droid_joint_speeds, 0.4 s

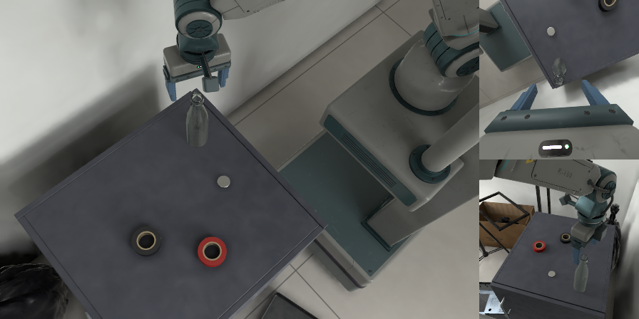R joints -66 29 -10 93 5 59 75, 337 455 234, 0 0 -100, 35 94 0, 90. Torso joints 461. Camera -37 773 1028, 24 -32 -92, -67 -74 9

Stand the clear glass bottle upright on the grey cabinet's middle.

[0.01, 0.06, 0.01, 0.07, 0.01, -0.13, -0.01, 0.18, 0.000]
